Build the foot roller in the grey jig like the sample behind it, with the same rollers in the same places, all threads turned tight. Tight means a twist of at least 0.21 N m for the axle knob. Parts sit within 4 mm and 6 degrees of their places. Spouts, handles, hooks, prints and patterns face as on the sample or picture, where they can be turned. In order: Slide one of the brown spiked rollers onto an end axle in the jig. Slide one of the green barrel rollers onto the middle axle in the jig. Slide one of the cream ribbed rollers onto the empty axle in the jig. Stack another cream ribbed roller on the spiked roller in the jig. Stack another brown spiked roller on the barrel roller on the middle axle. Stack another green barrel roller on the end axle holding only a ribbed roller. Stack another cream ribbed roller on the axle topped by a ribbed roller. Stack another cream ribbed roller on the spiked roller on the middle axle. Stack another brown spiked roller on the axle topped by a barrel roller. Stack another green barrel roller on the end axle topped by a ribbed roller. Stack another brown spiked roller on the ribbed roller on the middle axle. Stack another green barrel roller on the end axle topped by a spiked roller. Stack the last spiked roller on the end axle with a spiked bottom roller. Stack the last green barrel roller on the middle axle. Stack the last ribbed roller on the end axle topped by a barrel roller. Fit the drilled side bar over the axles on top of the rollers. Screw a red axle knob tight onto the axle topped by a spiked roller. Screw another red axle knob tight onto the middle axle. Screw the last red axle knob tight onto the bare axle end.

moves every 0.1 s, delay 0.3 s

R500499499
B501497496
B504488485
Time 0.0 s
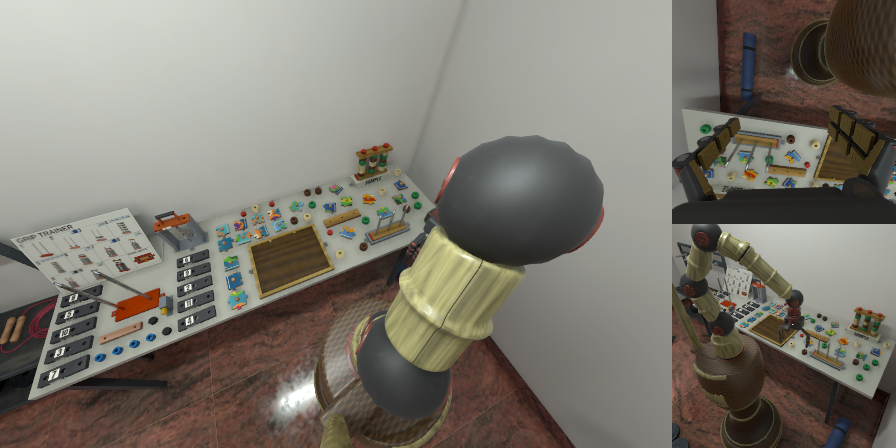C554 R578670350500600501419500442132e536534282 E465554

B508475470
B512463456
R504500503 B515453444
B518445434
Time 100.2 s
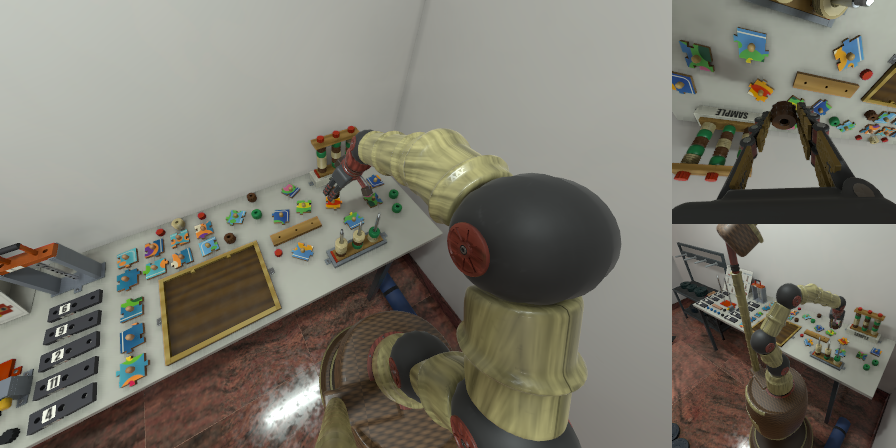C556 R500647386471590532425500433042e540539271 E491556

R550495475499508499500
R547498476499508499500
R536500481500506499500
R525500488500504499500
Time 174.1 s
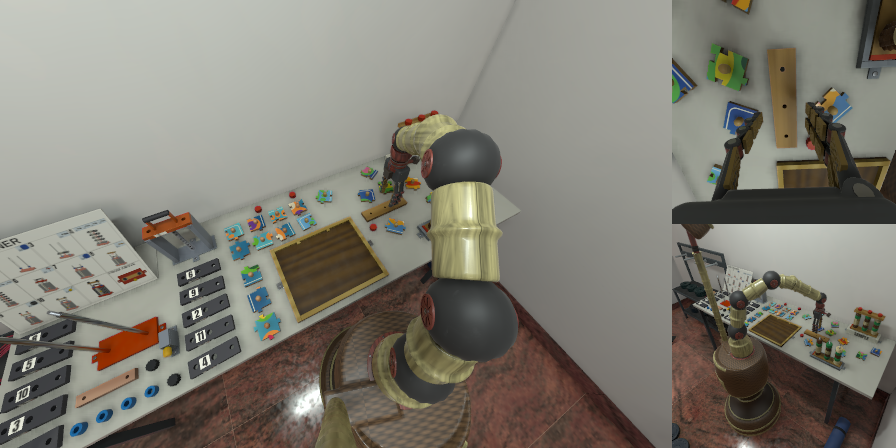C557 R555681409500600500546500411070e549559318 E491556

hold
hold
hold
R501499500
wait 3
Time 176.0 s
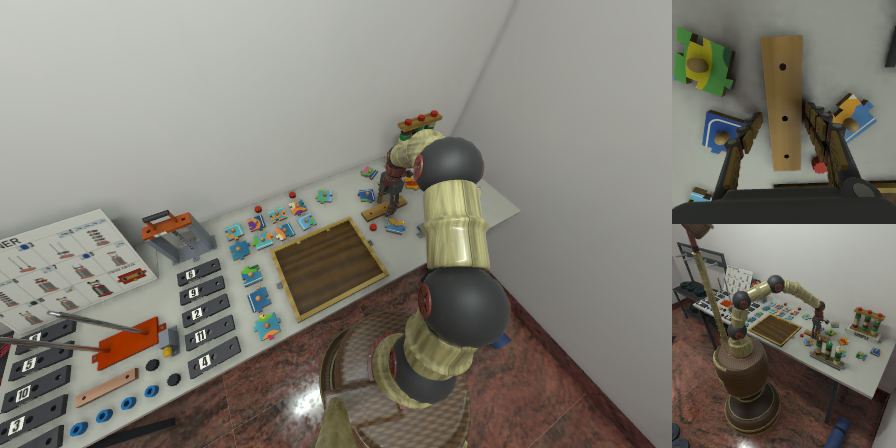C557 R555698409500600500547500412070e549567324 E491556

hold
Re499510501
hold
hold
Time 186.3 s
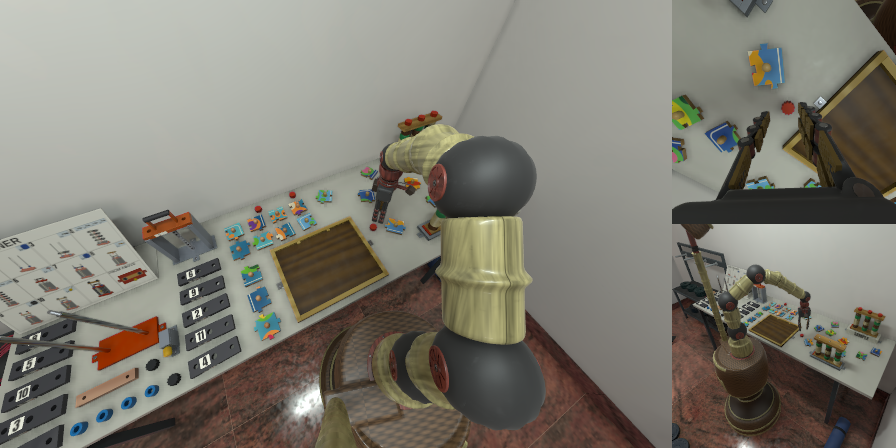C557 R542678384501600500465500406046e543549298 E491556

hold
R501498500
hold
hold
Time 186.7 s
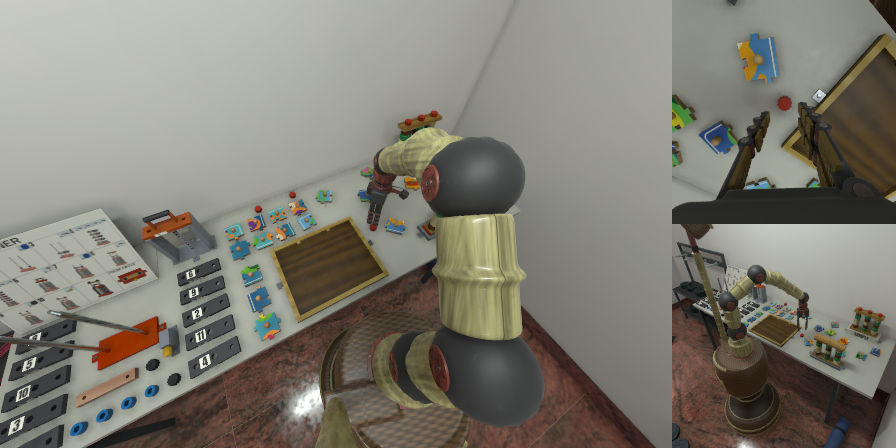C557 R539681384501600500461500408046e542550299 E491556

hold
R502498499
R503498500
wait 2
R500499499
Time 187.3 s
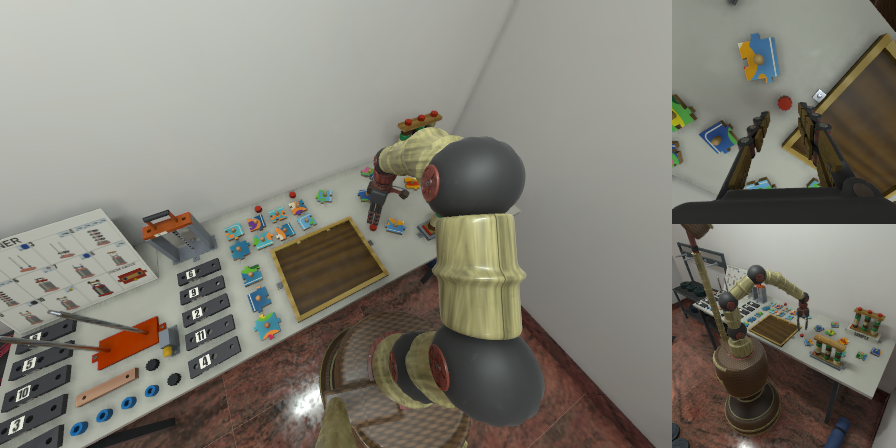C557 R539681384501600500461500408046e542550300 E491556

hold
R500504498
R501513498500500501500
R501524497
R501530498
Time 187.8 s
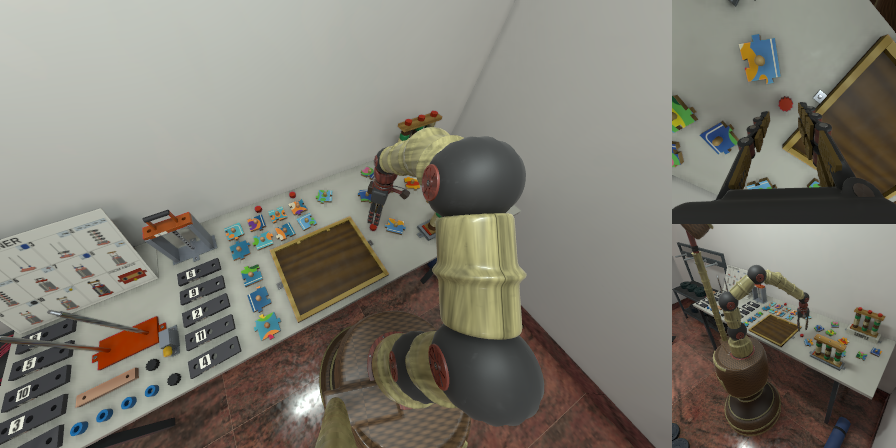C557 R539681384501600500461500408046e542550300 E491556

R501528498
R501520499
R501512498501500500476
R500506498
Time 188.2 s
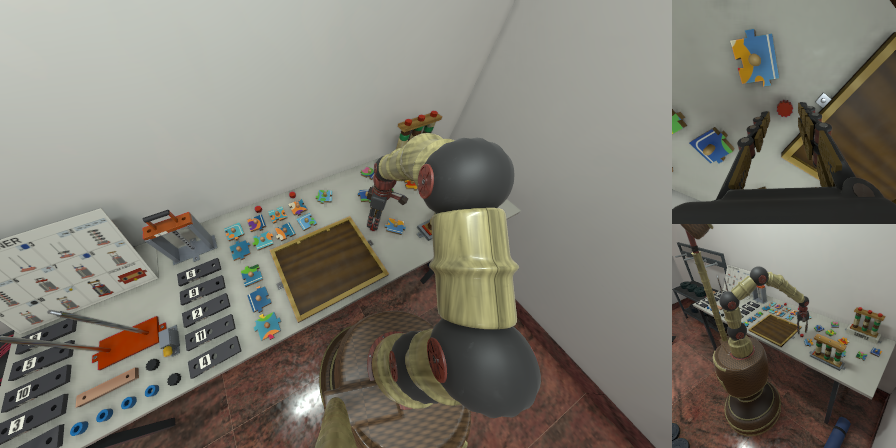C557 R539690383500600500461499408046e542553304 E491556

R500502499
hold
hold
hold
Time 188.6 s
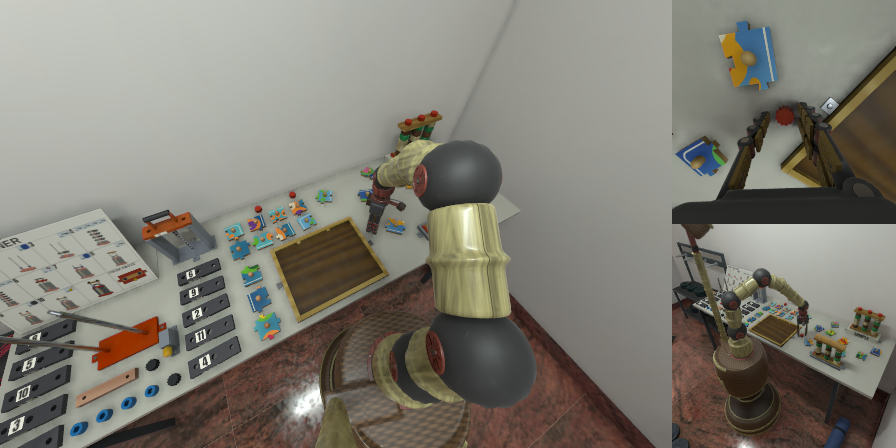C557 R540697383500600500461500408046e542556307 E491556

hold
hold
hold
R501486499500500500490
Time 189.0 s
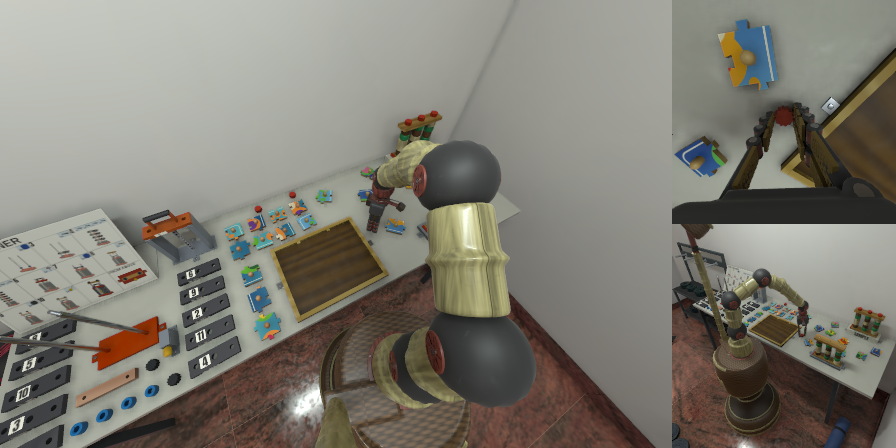C557 R539697383500600500461500408030e542556307 E491556

R503472499e501493488
R508458500
R515454498
R524453501499501500500
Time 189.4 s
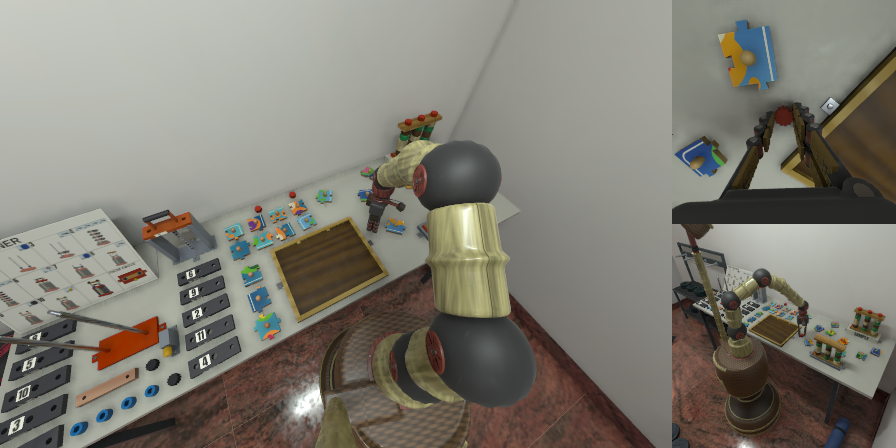C557 R540696383500600500461500408030e542555306 E491556

R532458500499502500500
R538461501499503500500
R540462500500503500500
R540463500500503499500
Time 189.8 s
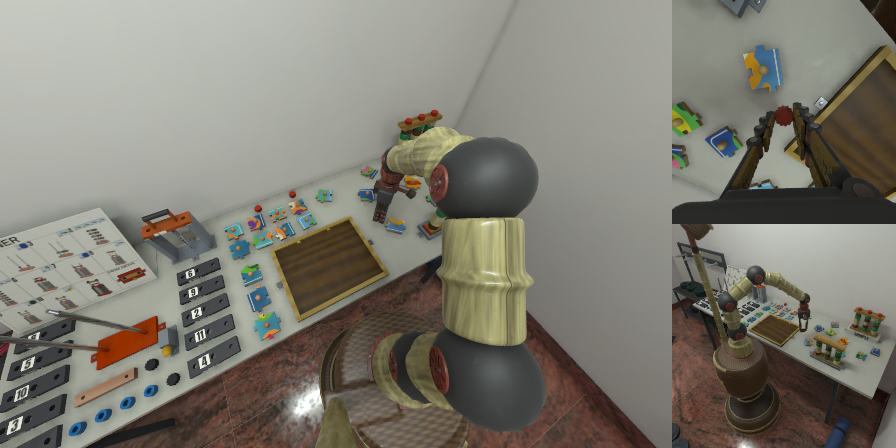C556 R545677384500600501461500408030e544548297 E491556

R540463500500502499500
R540463500499502499500
R540463500499502499500
R542466500500503499500
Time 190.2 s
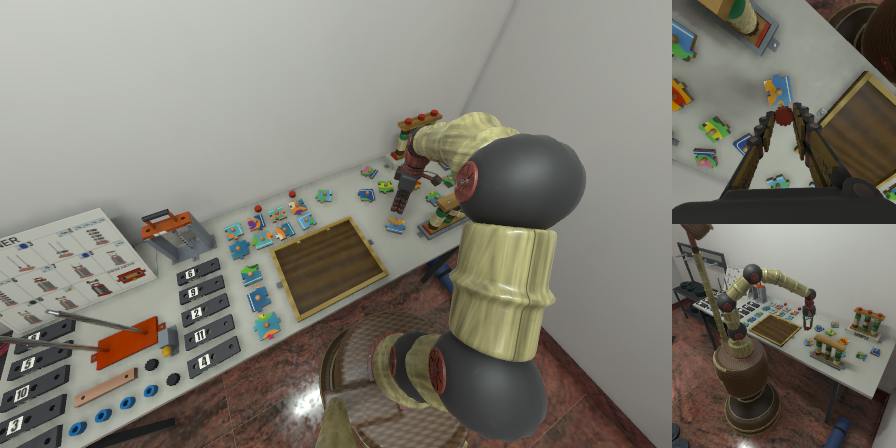C557 R561662384499600501457500410029e549543292 E491556

R543470500500503500500
R543478500500502500500
R541488500500502499500
R531496500
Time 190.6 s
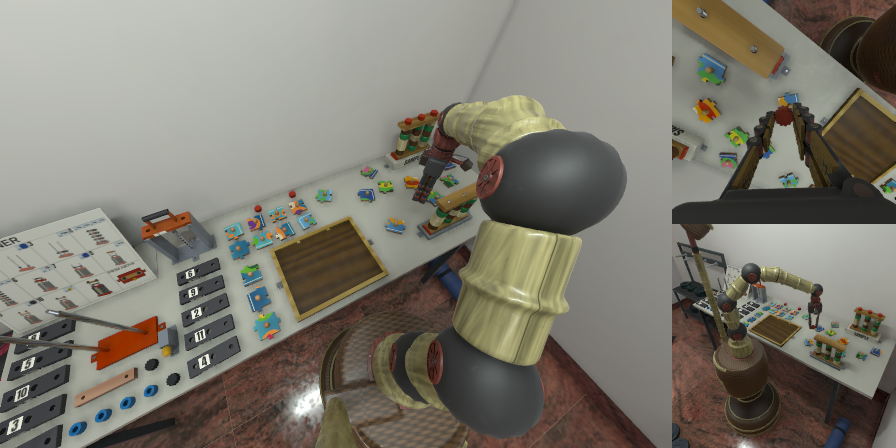C557 R578647384500600500454500411029e553540289 E491556

R520499499
R510499499
R504499499
R501499499
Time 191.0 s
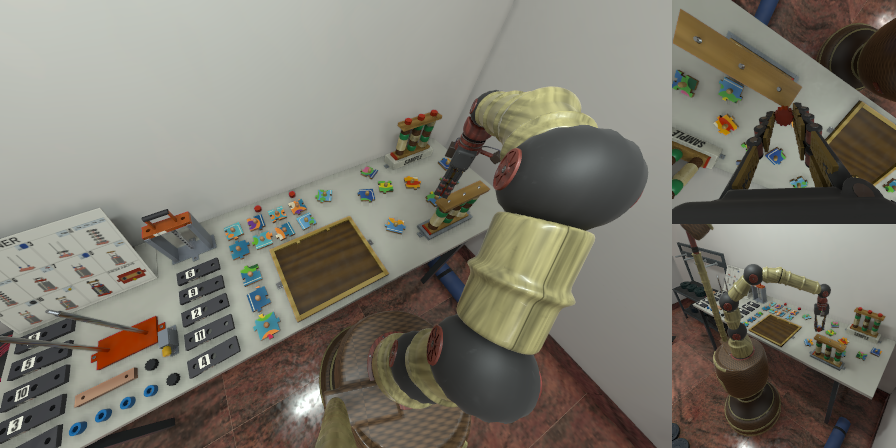C557 R594641384499600500452500412029e558541291 E491556

hold
hold
hold
hold
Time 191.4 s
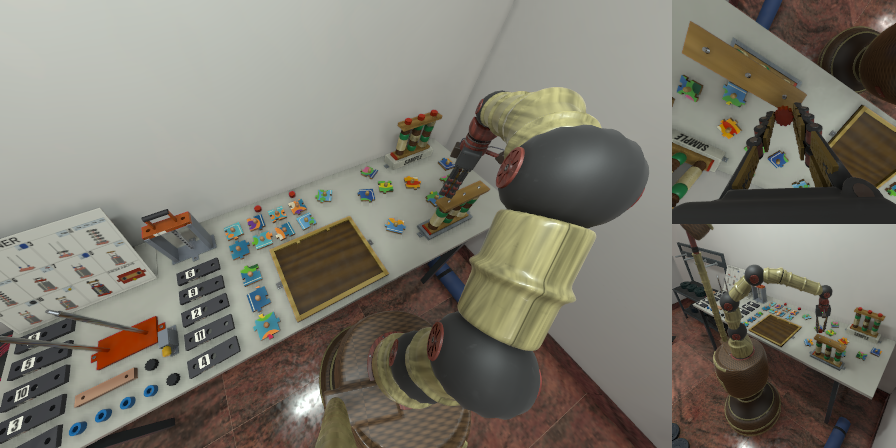C557 R597642384500600500452500412029e559541292 E491556

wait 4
R498498498
hold
hold
hold
R507502494
R513505490
R512506490
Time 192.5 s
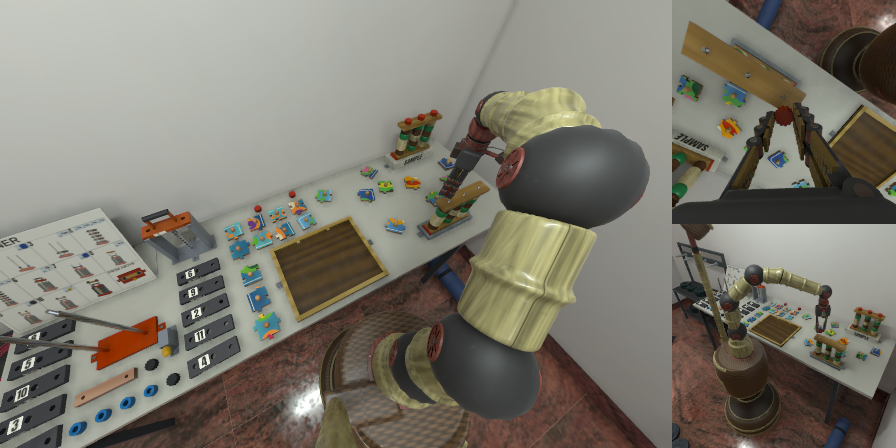C557 R597642384500600500452500412029e559541292 E491556

R506505495
R502506498
R500506499
R499505498
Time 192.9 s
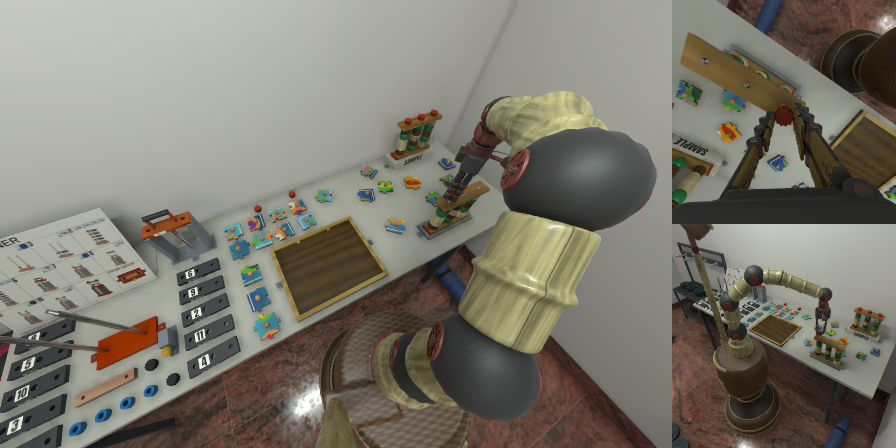C557 R600644382500600500452500412029e560541291 E491556

R499503498
hold
hold
R500499499500503500500
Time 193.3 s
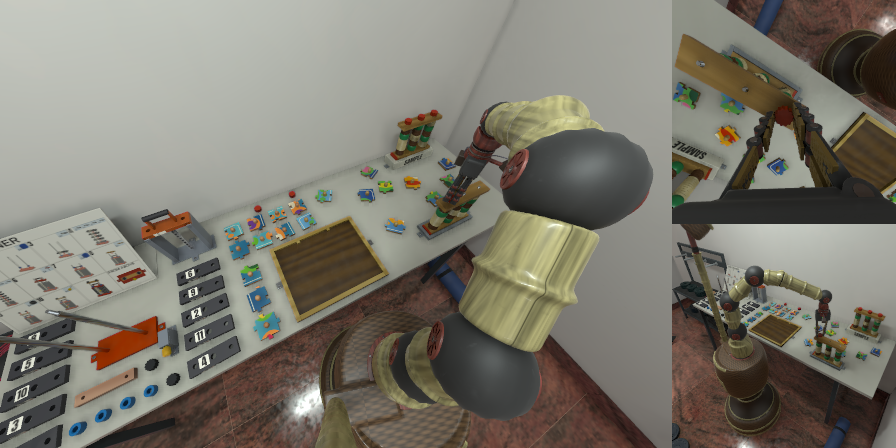C557 R601647381500600500452500412029e561542292 E491556

R500499499500518500500
R499499499500534500500
R498499498500542499500
R498499499500544500500
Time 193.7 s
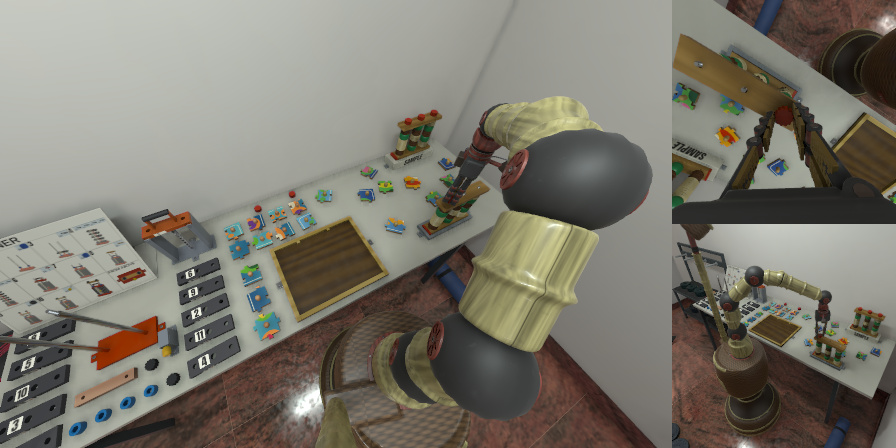C557 R601647381500600500450500413029e561542292 E491556

R498499499500544500500
R498499499500544500500
R498499499500544500500
R499500499500544500500
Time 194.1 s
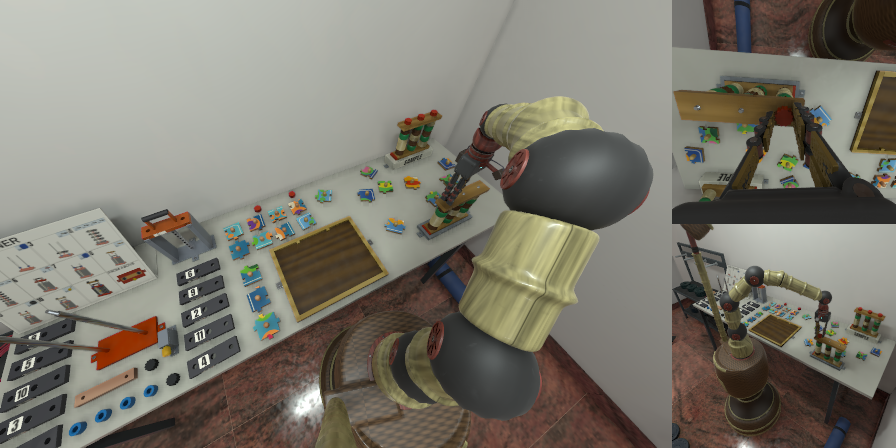C557 R601648381500600500413500451029e561542292 E491556

R499500499500544500500
R499499499500544500500
R499499499500544500500
R499500499500544500500
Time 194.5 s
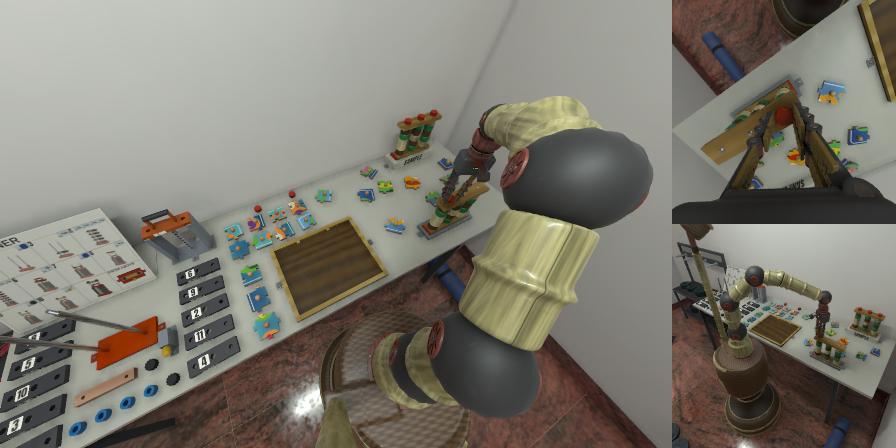C557 R601648381500600500401500513029e561542292 E491556

R499500499500544500500
R499499499501544500500
R499499499501544500500
R499499499501544500500
